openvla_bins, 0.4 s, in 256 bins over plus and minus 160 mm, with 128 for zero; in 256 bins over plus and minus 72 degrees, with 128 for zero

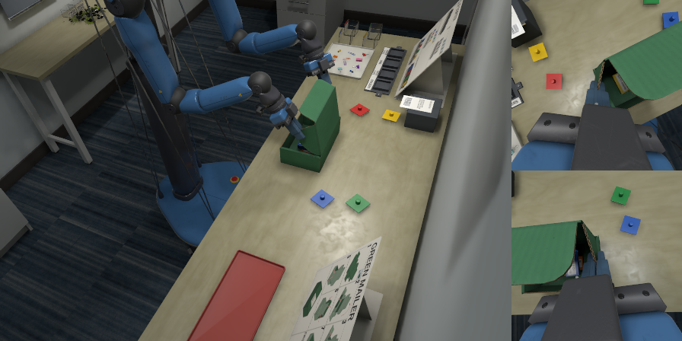R 149 -120 1383, 61 68 41, -34 70 -63, 6. L 266 -295 1515, 40 86 30, -86 47 -20, 2. Base. Camera 1923, -8 -68 -73

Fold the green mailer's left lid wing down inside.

126 128 136 126 138 127 9 114 136 129 117 112 104 0 128 128 128
